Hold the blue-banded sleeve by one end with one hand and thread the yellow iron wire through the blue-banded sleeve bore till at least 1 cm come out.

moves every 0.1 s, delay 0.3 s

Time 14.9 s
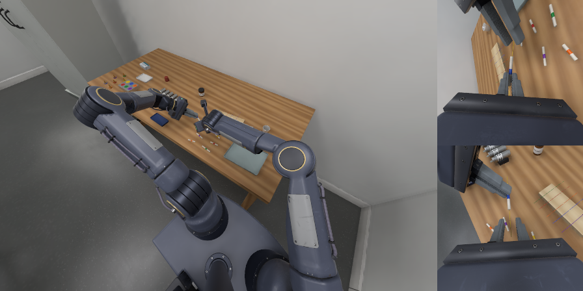C557 R484649378469575558588500548024e557585290 L476648394577562513444577469007e427569320

R503487493 L500502499497500506500
R506478488 L501506500495500511500
R508471484 L502512502493500515500
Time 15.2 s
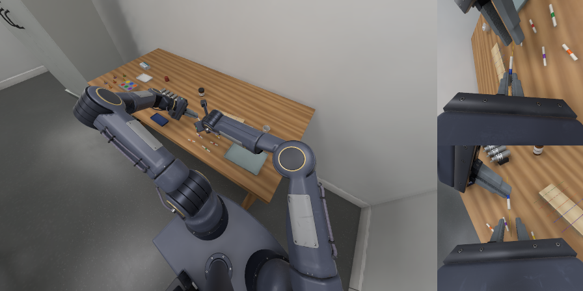C557 R484649378469575558588500548024e557585290 L476648394577562513443576469007e427569320

R511464479 L504516505491500516500
R512461475 L504517508491500517500
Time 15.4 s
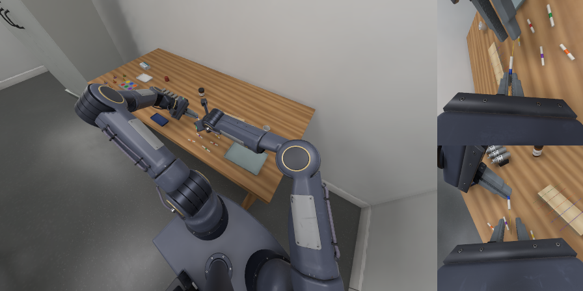C557 R485645376469575558588500548024e558583289 L476649394573567511439572467007e429567321

R511466478 L504516509492500517500
R508473482 L504516509492500517500
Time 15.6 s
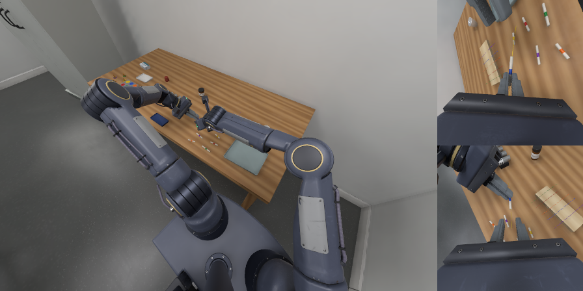C557 R487638373469575558588500548024e561578287 L476652395565576506431562463007e433566324

R505485489 L504517509491500517500
L505517509491500517500
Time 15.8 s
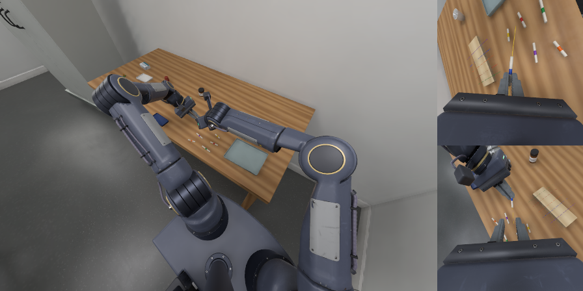C557 R490630367469575558588500548024e565571283 L477656397555584500424550459007e438566329

L505518508492500517500
L503520506492501517500e524519524
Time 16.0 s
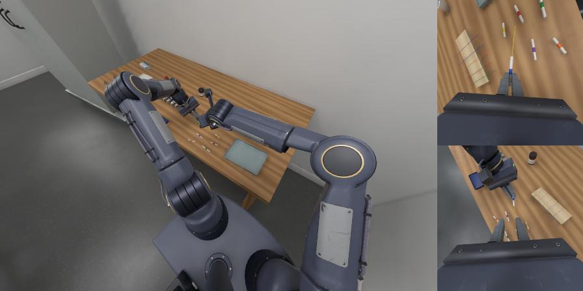C556 R491626365469575558588500548024e568566281 L478659399547588496420541457007e443567334

L502520504492501515500
L502518502494500513500
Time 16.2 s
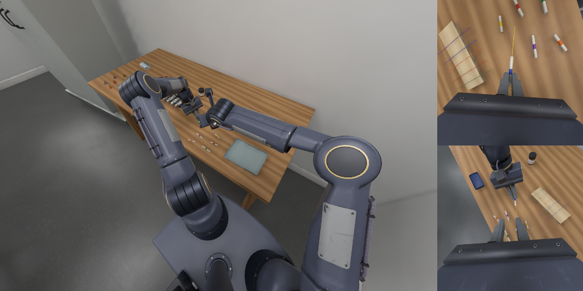C557 R492625364469575558588500548024e569565280 L479664402533594488415524454007e448569340

L501513500497500508500
L500509498
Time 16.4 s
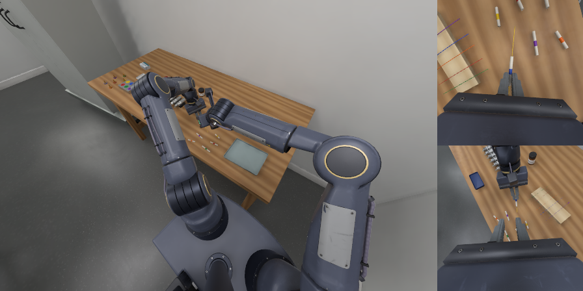C557 R492625364469575558588500548024e569566280 L480669403521596482412510453007e454573345

L499504498
L500501498
